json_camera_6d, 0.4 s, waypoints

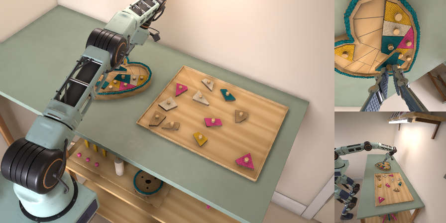R -197 -195 1311, -54 69 49, 34 71 -62, 13. Base. Camera 974, 4 -66 -75
{"arm": {"position": [-0.197, -0.195, 1.311], "rotation": [0.770, 0.171, 0.615, 0.340, 0.706, -0.622], "gripper": 0.013}, "base": [0.000, 0.000, 0.000]}

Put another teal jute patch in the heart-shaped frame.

{"arm": {"position": [-0.225, -0.224, 1.353], "rotation": [0.817, 0.340, 0.465, 0.063, 0.750, -0.659], "gripper": 0.000}, "base": [0.000, 0.000, 0.000]}
